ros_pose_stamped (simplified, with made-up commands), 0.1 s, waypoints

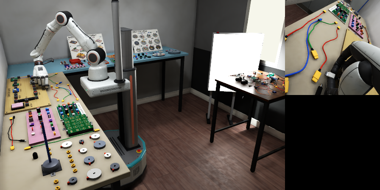R 443 -203 849, 2 4 -100, 1 100 4, 4, tips 25 48 155, 25 83 157, 9 64 89, -14 61 80, -31 60 72. Base. Camera 517 1708 1516, -41 -83 -39, -89 45 -2
pose: {position: {x: 0.4434, y: -0.2030, z: 0.8493}, orientation: {x: 0.003, y: 1.000, z: 0.022, w: 0.011}}
gripper: {position: 0.0042}
thumb: {thumb_x: 0.0250, thumb_y: 0.0479, thumb_z: 0.1554}
index: {index_x: 0.0255, index_y: 0.0831, index_z: 0.1572}
middle: {middle_x: 0.0091, middle_y: 0.0638, middle_z: 0.0892}
ring: {ring_x: -0.0145, ring_y: 0.0606, ring_z: 0.0795}
little: {little_x: -0.0315, little_y: 0.0597, little_z: 0.0723}
base: {forward: 0.0000, left: 0.0000, turn_left: 0.000}

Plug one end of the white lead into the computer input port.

pose: {position: {x: 0.4425, y: -0.2048, z: 0.8473}, orientation: {x: -0.010, y: 0.997, z: 0.017, w: -0.079}}
gripper: {position: 0.0057}
thumb: {thumb_x: 0.0253, thumb_y: 0.0469, thumb_z: 0.1556}
index: {index_x: 0.0256, index_y: 0.0836, index_z: 0.1567}
middle: {middle_x: 0.0090, middle_y: 0.0638, middle_z: 0.0898}
ring: {ring_x: -0.0146, ring_y: 0.0610, ring_z: 0.0791}
little: {little_x: -0.0309, little_y: 0.0597, little_z: 0.0724}
